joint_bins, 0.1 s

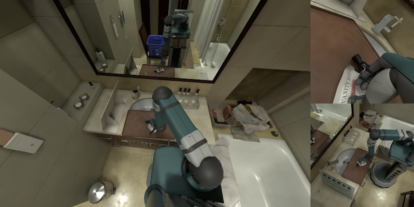R joints -35 73 116 -47 3, 406 264 801, 0 4 -100, 84 54 2, 23, tips 16 20 124, 21 58 126, 4 59 126. Torso joints 814. Base. Head 8 55. Camera 10 183 1755, 57 8 -82, 14 -99 0

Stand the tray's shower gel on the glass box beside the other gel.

128 128 128 128 128 12 128 128 128 128 127 128 128 126 128 128 128 128 128 128 128
